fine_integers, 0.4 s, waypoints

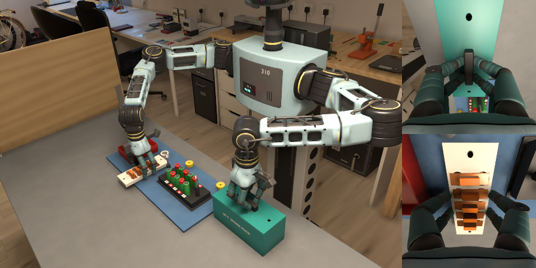R 540 -170 34, 0 0 -100, -1 100 0, 59, tips 19 -36 130, 19 39 131, -19 39 131, -19 -36 131. L 443 255 106, 0 -1 -100, 100 0 0, 9, tips 19 12 130, 19 -13 131, -19 -12 130, -19 12 130. Base. Camera 916 725 753, -49 -68 -53, -78 62 -8
54004,-17028,3364,-225,31379,19,5856,1915,-3559,13010,1857,3918,13089,-1857,3888,13104,-1857,-3600,13103,44333,25540,10641,22134,22230,-48,859,1900,1209,12989,1857,-1271,13077,-1857,-1241,13023,-1857,1246,13021,0,0,0

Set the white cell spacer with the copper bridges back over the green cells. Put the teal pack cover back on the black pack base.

53799,-16146,12116,-907,31357,36,4369,1907,112,11681,1857,-1760,10389,-1857,-1656,10422,-1857,1831,10335,44278,25543,10682,22133,22226,-24,0,1893,-1995,10886,1857,3377,9098,-1857,3088,9267,-1857,-3234,9160,-2,1,0
